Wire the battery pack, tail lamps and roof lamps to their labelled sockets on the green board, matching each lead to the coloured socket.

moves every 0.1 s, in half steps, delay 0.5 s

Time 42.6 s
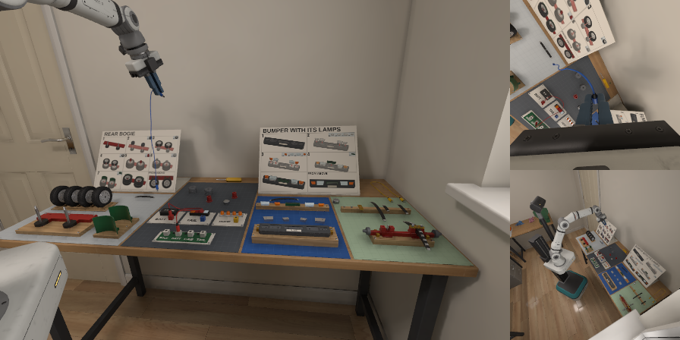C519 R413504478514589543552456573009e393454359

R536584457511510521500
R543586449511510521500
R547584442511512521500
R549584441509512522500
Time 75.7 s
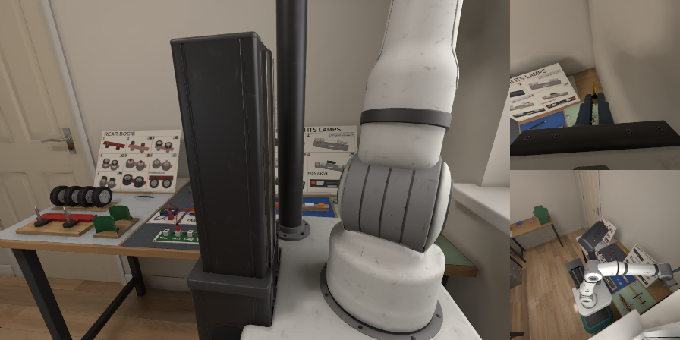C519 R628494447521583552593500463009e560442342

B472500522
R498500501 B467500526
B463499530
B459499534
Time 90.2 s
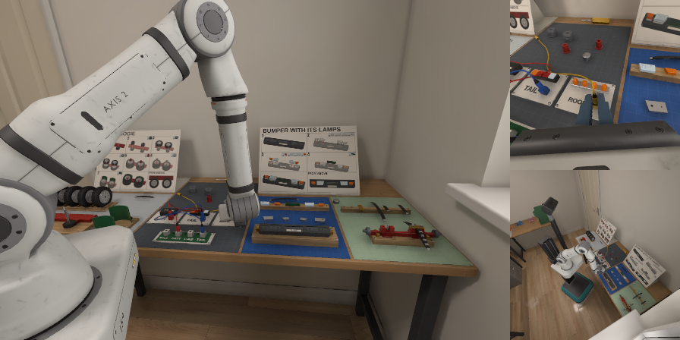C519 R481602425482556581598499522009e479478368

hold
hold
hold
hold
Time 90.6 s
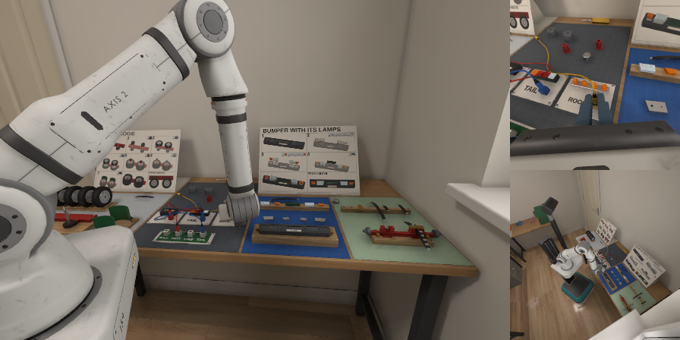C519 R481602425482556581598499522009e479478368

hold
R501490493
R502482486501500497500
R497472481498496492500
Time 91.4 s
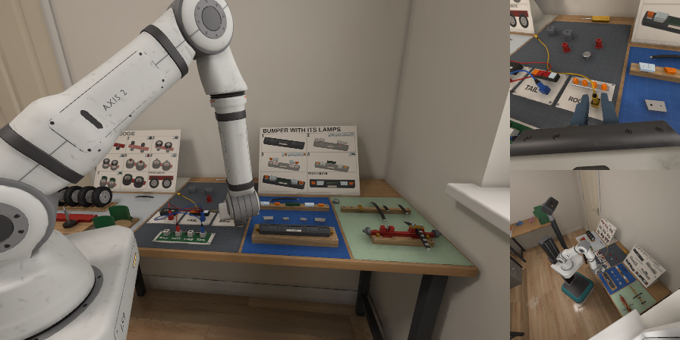C519 R482600424483557580598499522020e478475366

R470468520492466459500
R466474526492462459500
R465478529492460459500
R464484532492460459500
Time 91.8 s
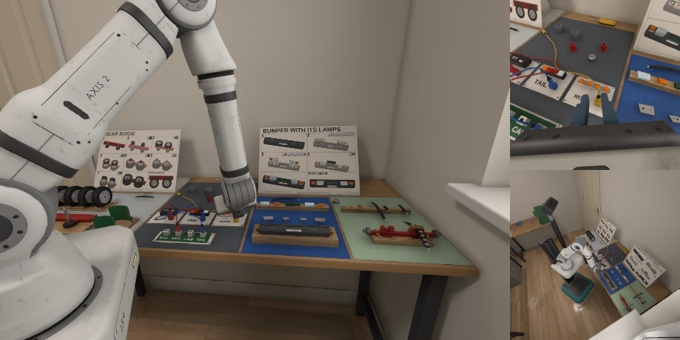C519 R478590421484563576592481535023e469465361

R461490533493458461500
R461492533494456462500
R461492533495454464500
R458496533496452466500
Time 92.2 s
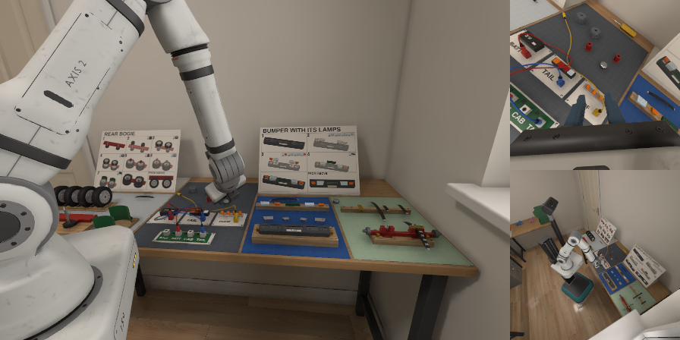C519 R471585427485573567568459561032e456457362

R459498534495452469500
R462498535498452470500
R459498534499450471500
R458498533500450473500
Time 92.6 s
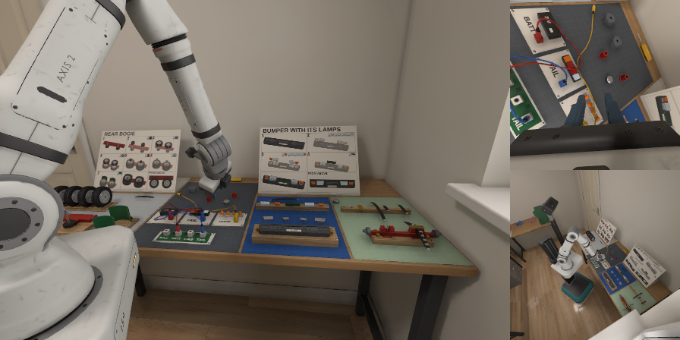C519 R464583434486579559536448578032e447454364

R459500534500450473500
R459500534502448474500
R458500537503448476500
R458500537504448478500
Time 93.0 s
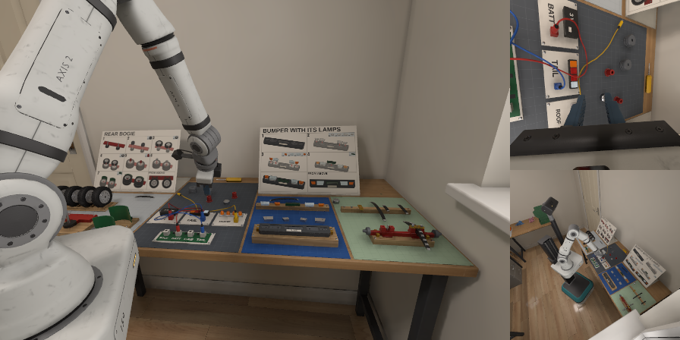C519 R454583442484585551487447584032e441454368

R459502534504446478500
R459502534507446478500
R458502537508446480500
R458504537509446482500
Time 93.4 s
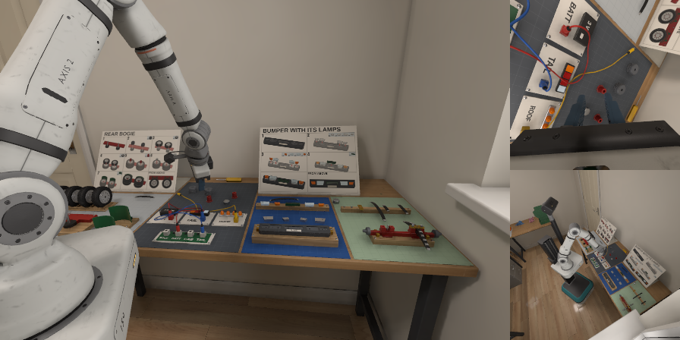C519 R445583450482587546447453570032e436456373

R457506535511446483500
R457506535514446484500
R460508536514448484500
R460510536517448485500
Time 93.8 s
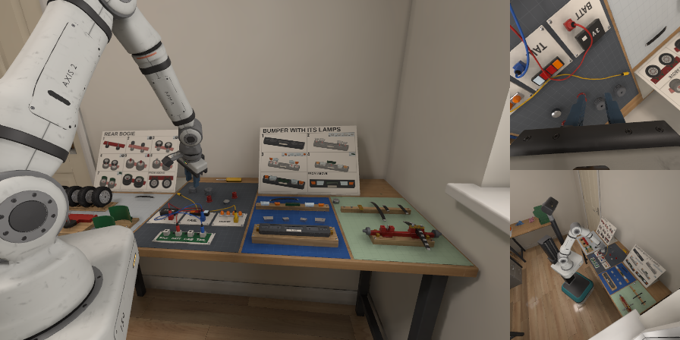C519 R436584458479588542417461540032e432458378

R460514536517448485500
R459516534520448486500
R461520533522448486500
R463524533522450486500
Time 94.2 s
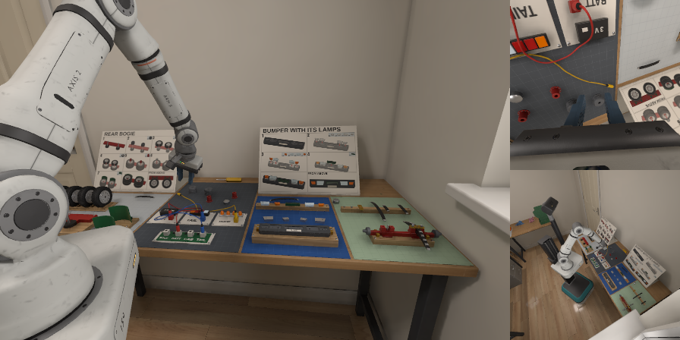C519 R427585466474587541404471500032e429462383

R466528531522454486500
R471530526520462490500
R477526521516470492500
R483520515511482495500
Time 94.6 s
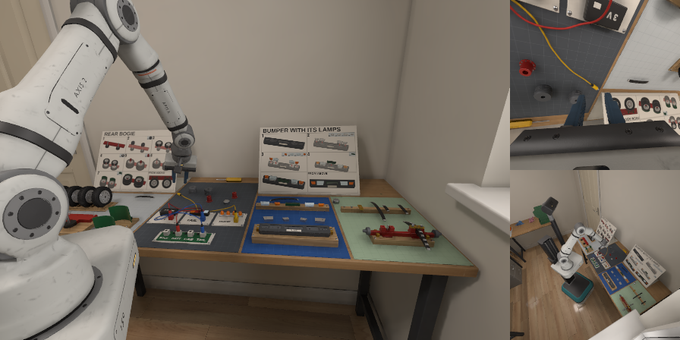C519 R418589474467585542410485459032e427467390

R489514510507490496500
R496508505
hold
hold
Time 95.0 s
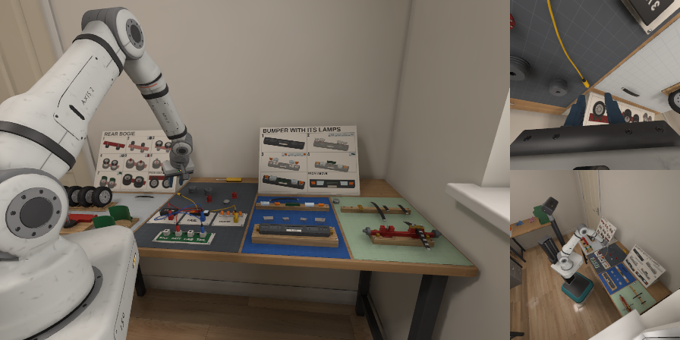C519 R412596479462582543423498436032e426474396

hold
R504508507501496502490
R506518517501490502500
R509536527500486500500
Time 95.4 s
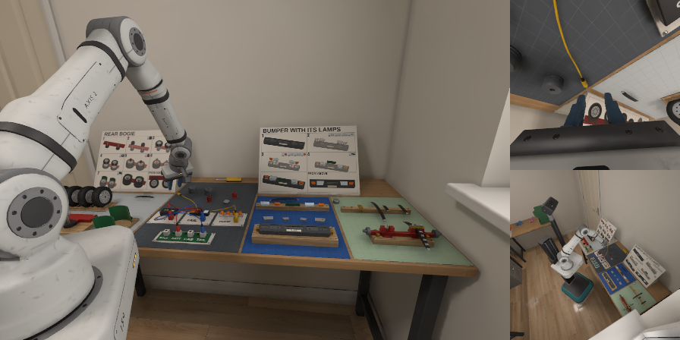C519 R411597480462581544425501434032e426476398

R507546528500486500500
R504544521501490502500
R503532510501494502500
R501516502
R500504500
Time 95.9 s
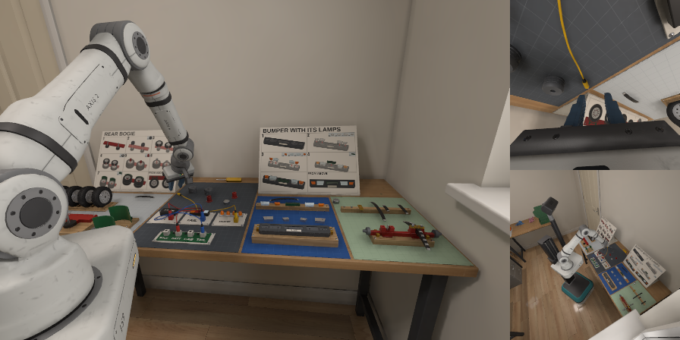C519 R412600483459581542428500430023e428481401

hold
R500500500500500500478
hold
hold
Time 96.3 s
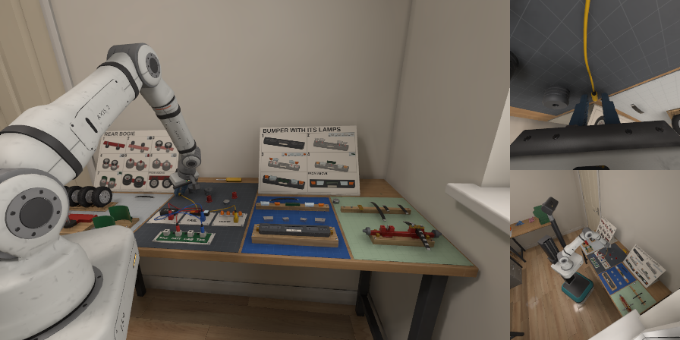C519 R413608486456580540433500426022e429488406

hold
hold
hold
hold
hold
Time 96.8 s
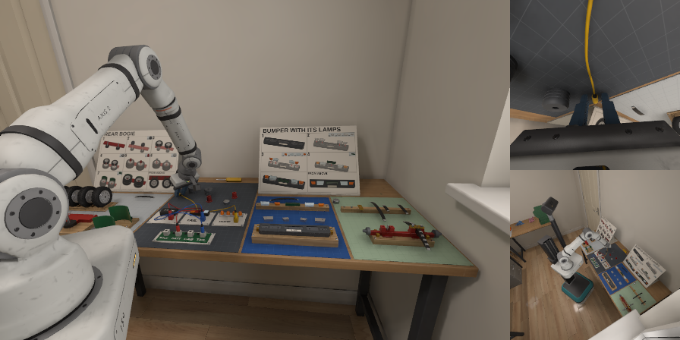C519 R413608486456580540433500426010e429488406

R500484500499500498500
R504464498498500496500
R510434493499498489500
R520410487497494481500
R530394480493492470500
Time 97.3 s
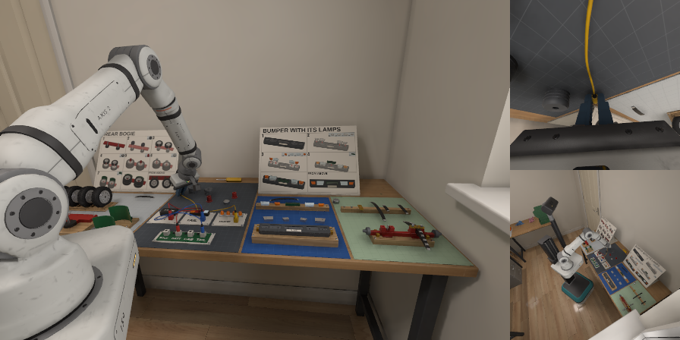C519 R413608486456580540433500426009e429488406

R541386475492490462500
R544384468492488457500
R546388458490488454500
R541398443490486454500
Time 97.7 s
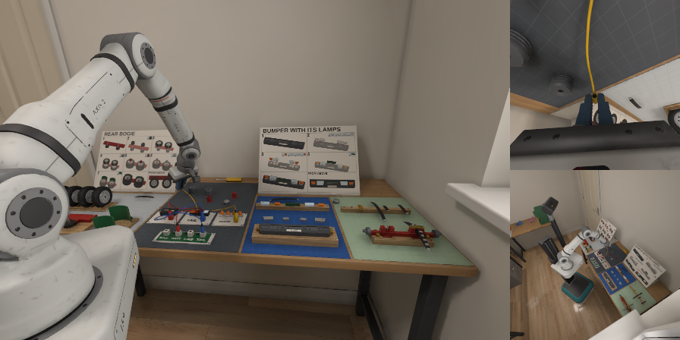C519 R416595485462584538435504424009e428478399

R534410426488486454500
R522434403488484454500
R510460387486484455500
R497486376487484457500
